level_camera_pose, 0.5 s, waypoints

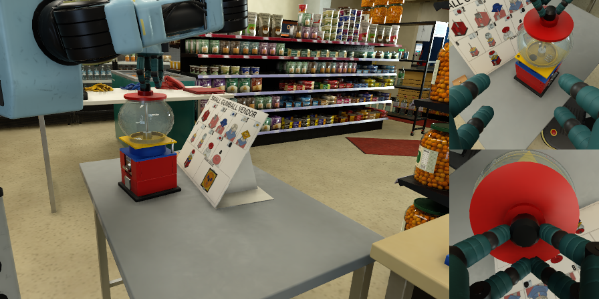R -207 106 953, 0 100 0, 4 0 100, 22, tips 18 -18 130, 19 20 130, -19 11 128, -19 1 127. L -426 45 1073, 73 65 -21, -27 0 -96, 64, tips 19 40 131, 19 -40 131, -19 -40 131, -19 40 131. Base. Camera 432, 1 30 96, 100 -3 0
R448526488500600500504500600022t500500500i500500500m500500500r500500500 L394511518573565479473500404064t500500500i500500500m500500500r500500500 B500500500

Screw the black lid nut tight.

R445526484499600500597501523008t500523490i500466483m500474485r500523483 L394511518573565479473500404063m500499500
